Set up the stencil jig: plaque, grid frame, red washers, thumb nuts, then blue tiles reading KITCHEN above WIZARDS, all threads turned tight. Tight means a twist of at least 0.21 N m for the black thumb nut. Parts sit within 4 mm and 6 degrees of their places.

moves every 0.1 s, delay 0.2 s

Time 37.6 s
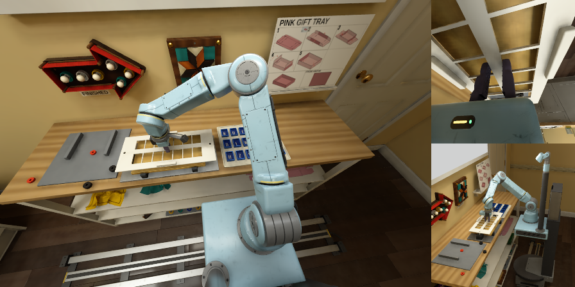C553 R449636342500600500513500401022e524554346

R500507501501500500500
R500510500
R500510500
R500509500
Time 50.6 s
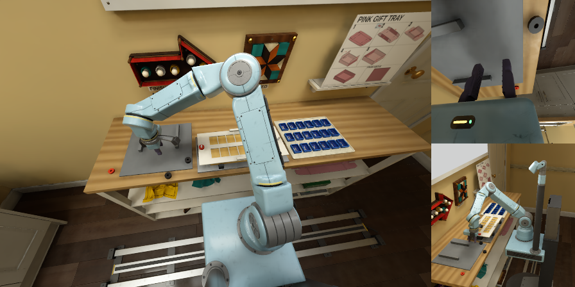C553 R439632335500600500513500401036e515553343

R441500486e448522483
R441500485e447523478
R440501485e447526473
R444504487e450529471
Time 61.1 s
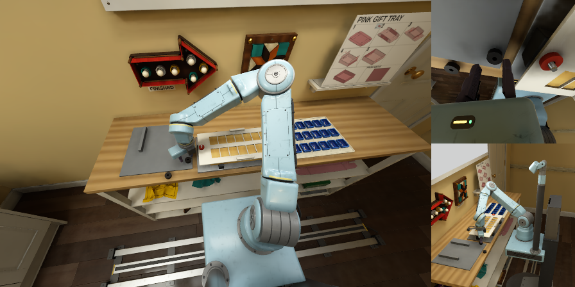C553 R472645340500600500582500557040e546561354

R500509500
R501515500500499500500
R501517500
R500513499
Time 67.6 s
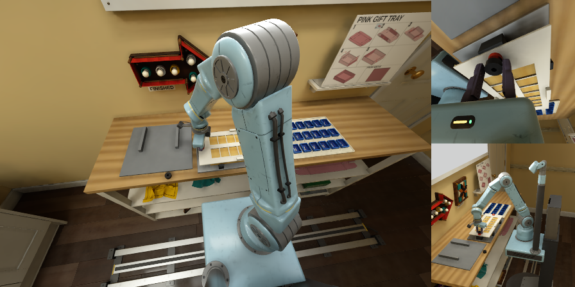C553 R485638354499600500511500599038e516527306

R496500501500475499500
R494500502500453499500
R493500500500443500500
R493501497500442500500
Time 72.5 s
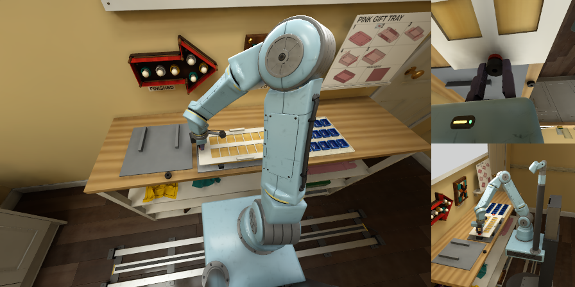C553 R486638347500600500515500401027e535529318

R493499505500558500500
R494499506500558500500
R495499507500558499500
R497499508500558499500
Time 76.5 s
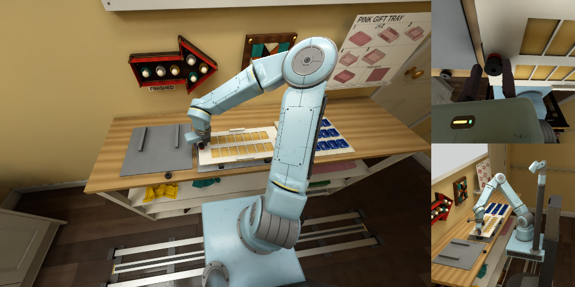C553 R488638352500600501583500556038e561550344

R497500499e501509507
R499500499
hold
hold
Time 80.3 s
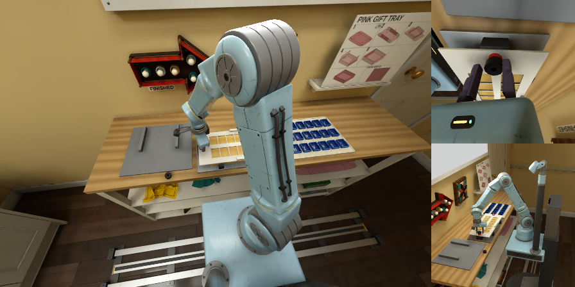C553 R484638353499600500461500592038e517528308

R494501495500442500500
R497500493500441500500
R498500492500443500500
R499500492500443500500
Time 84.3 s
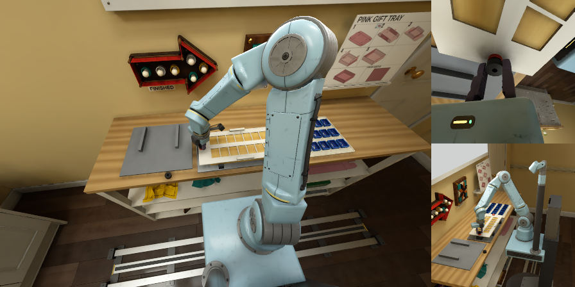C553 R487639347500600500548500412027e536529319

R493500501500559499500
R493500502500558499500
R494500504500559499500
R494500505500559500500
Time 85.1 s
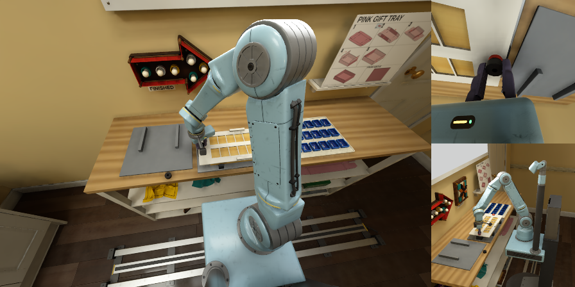C553 R482639348500600500410500457027e524528312

R501499508500559500500
R503499508500558500500
R504499507500559500500
R505499506500558500500e493500496
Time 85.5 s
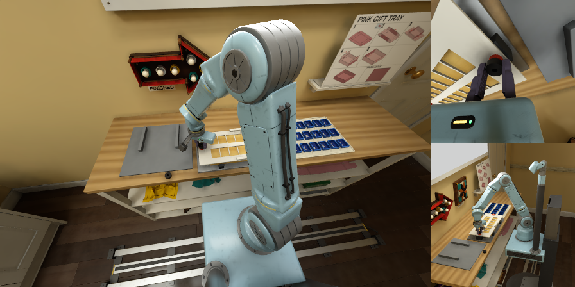C553 R482639351499600500409500542027e519528310

R505499505500545500511
R503499503500523500500
hold
hold
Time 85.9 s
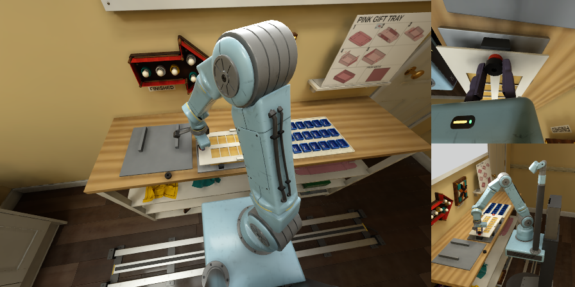C553 R484639353499600500460500592033e516528308

R498501499500486500500
R495501499500463500500
R494500498500447500500
R495500495500443500500
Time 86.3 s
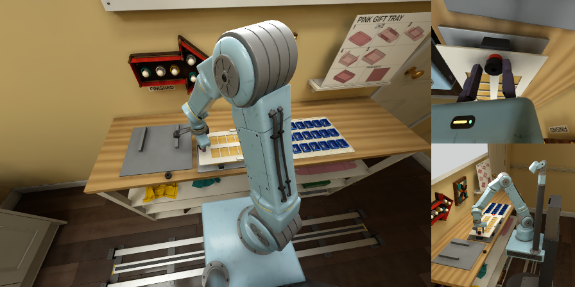C553 R483639353499600500439500580038e517528309

R496500492500442500500
R497500492500441500500
R500500492500441500500
R502500492500442500500
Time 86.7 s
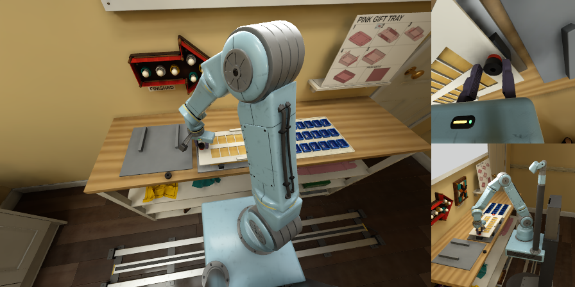C553 R481639350499600500400500506038e521528311

R503500492500441500500
R505500493500441500500
R506500494500441500500
R507500496500443500500
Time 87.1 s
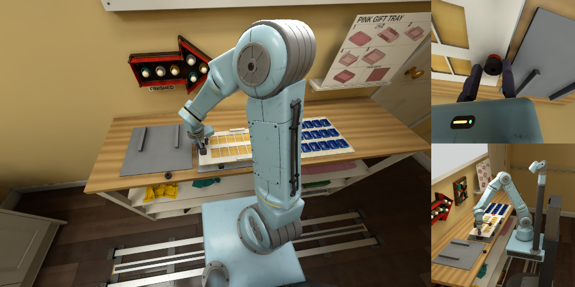C553 R482639348500600500424500435038e524528313

R508500498500442500500
R508500499500444500500e518503510
R508500500500445500500
R508500503500444500500
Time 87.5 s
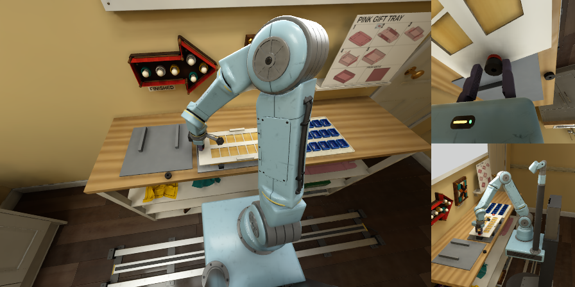C553 R485639346500600500510500400038e533528316

R506501504500445500500
R506501506499445500500
R505500507499445500500
R503500507500445500500
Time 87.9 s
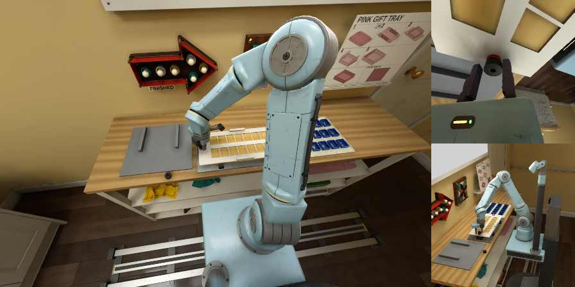C553 R489639348500600500581500441038e540530322

R501500507500444500500
R500500508500445500500
R498501508499446500500e522520525
R496501506499446500500e532534538
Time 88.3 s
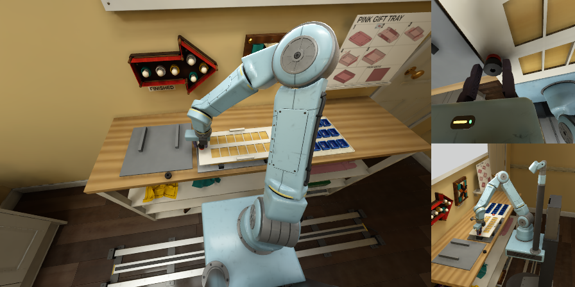C553 R489639350500600501600500509038e545533326

R496501507500447500462e536545545
R496500504500464500500e524534532
R497500500500486500500e507514513
R498500498500497500500
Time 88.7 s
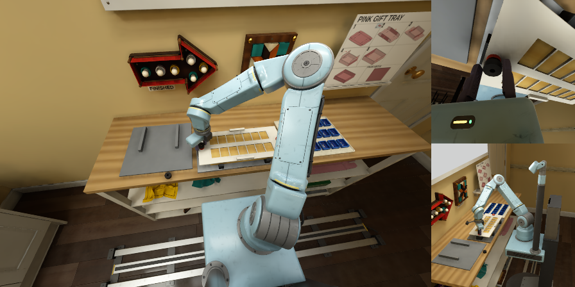C553 R488639353500600500565500576035e557546340

hold
hold
hold
hold
R502500497500523500500e485477480
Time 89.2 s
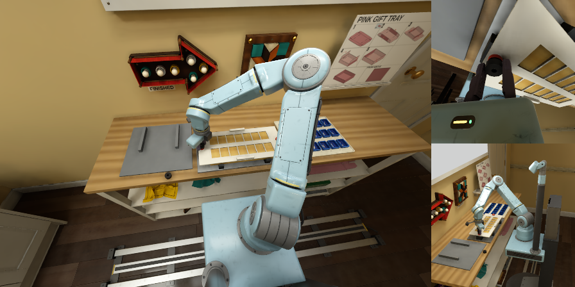C553 R487639353500600500560500580029e559550344

R504500495500546500500e468457460
R503500494500554499500e467462460
R502500494500555499500e475475470
R501499494501555499500e482484479
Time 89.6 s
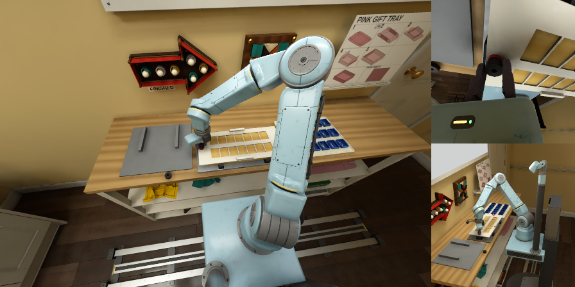C553 R488639352500600500592500539029e550538333

R499499494501554499500
R498499494501555500500
R496499495501557500500
R495499496500555500500
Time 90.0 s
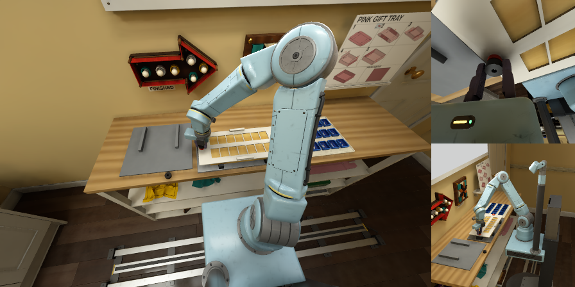C553 R488639349500600500591500458029e543532325

R494499497500556500500
R493499498501557499500
R493499500501557499500
R493499501500558500500
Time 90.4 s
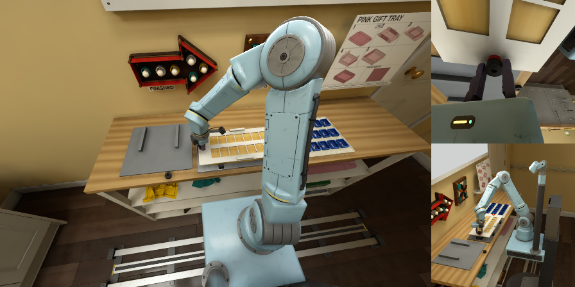C553 R487639347500600500540500408029e537530320

R493499503501559500500
R494499505501559500500
R494499506501559500500
R496499507501559500500
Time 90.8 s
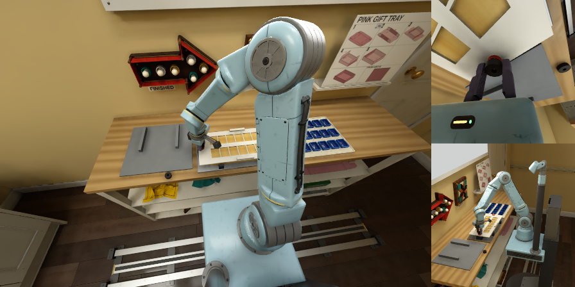C553 R483639347500600499447499415029e528528315

R497499508501559500500
R499499509501560499500
R501499509501559499500
R502499508500558500500
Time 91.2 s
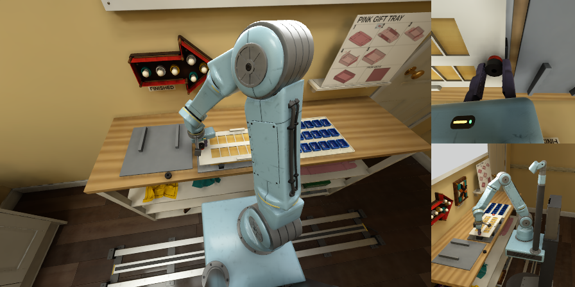C553 R482639349500600499403499476029e524528313

R504499508500559500500
R505499506500553499500
R504500503500537499500
R502500502500524500500e499500499
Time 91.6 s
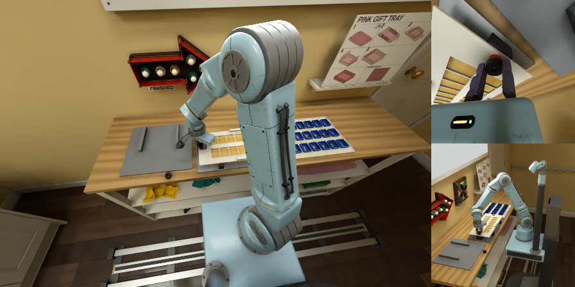C553 R482639352499600500418500557028e519528310

R500500500500495500500
R499500499
hold
hold
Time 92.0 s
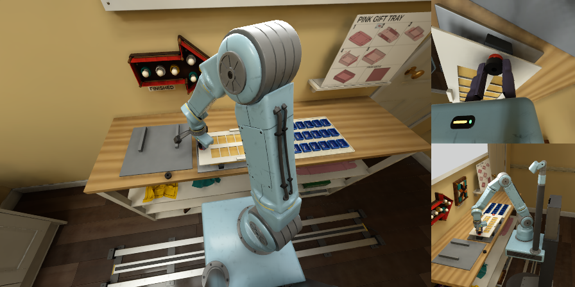C553 R483639353500600500428500570027e518528309

hold
R499500500500499500511
hold
hold
hold
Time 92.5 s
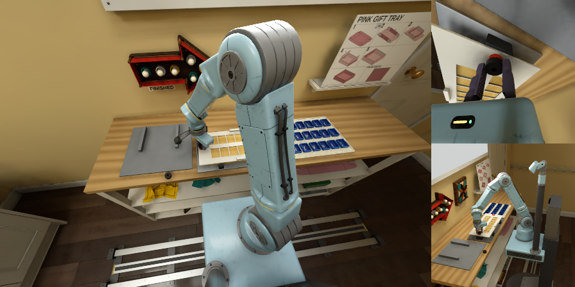C553 R483639353500600500428500569038e518528310

R500498500
R499487500
R495479498500496500500
R482482484500483500503
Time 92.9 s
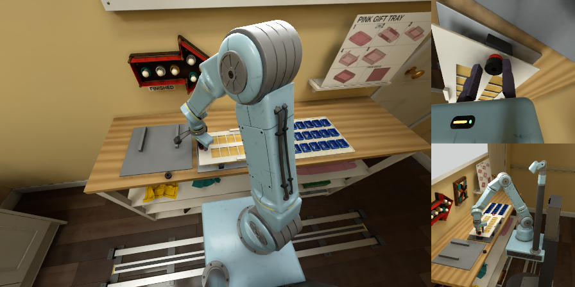C553 R482637352500600500427500569038e519527308

R468489471500469500503
R460496462500461500500
R458499460500458500500
R457501459500458500500
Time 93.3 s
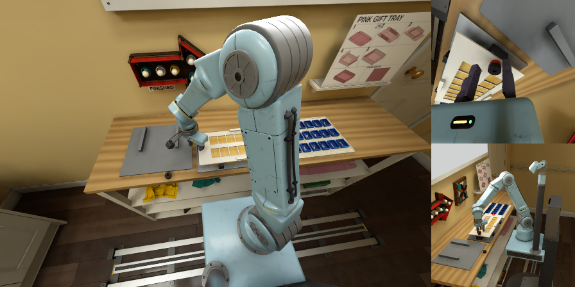C553 R471631342500600500406500535041e518526303

R457502459500458500500
R460506461500460500500
R463511465500463500500
R474522476500475500500
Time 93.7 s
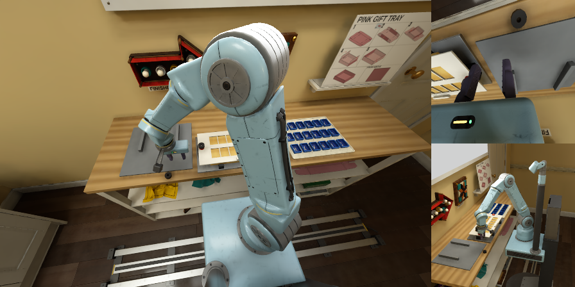C553 R455632326500600500402500481041e512527302

R486530487500486500500
R494529495500494500500
R499521498
R501511500
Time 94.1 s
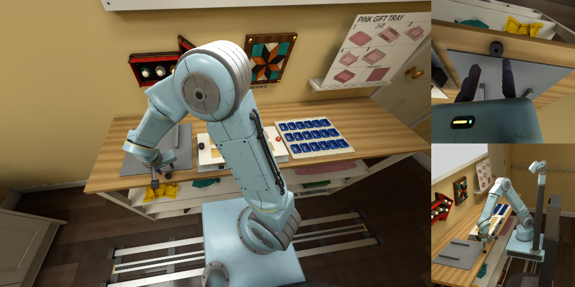C553 R445644317501600500414501449041e500533305

hold
R500500501
hold
R500502500
R500509499500500501500
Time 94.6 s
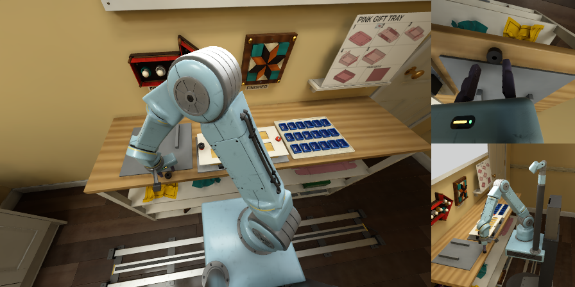C553 R445646317500600500414500449041e499535306

R500515499500501501500
R500516500
R500513500500500500460
R500507500
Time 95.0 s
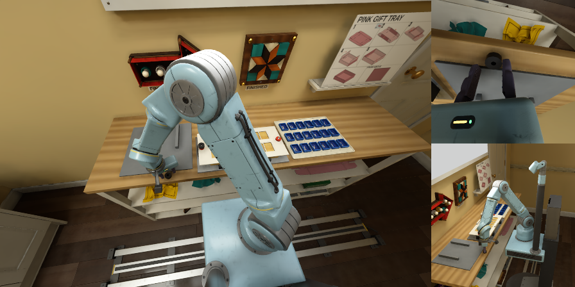C553 R445651317499600500413500450041e497536307

R500502500
hold
hold
hold
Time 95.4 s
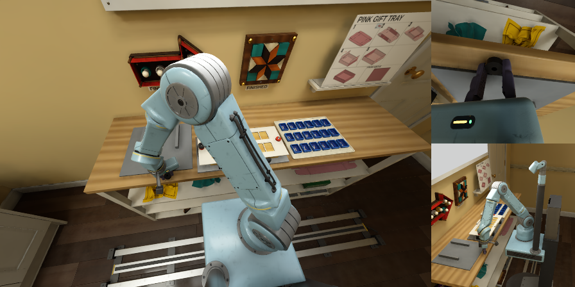C553 R445654317499600500413500450028e494538308

R500497500
R500485500
R501471500
R507456502500497500500
R516450505500493500500
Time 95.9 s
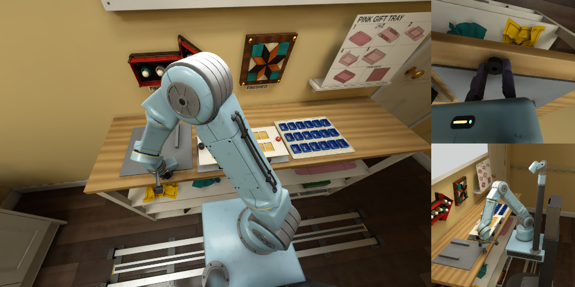C553 R445651317500600500413500450028e496536307

R535464511499486500500
R551481516499478500500
R561494520500475500500
R561499519500474500500
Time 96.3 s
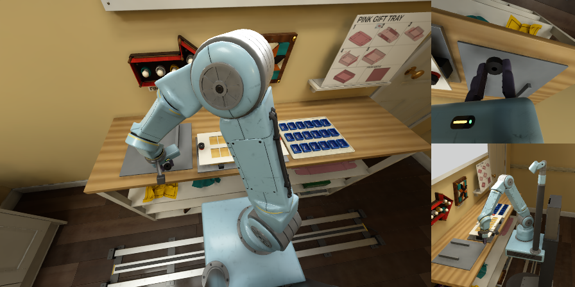C553 R453633319499600500419500441028e511527302

R561500519500474500500
R561500519500474499500
R561500518500475499500
R558500518500476500500
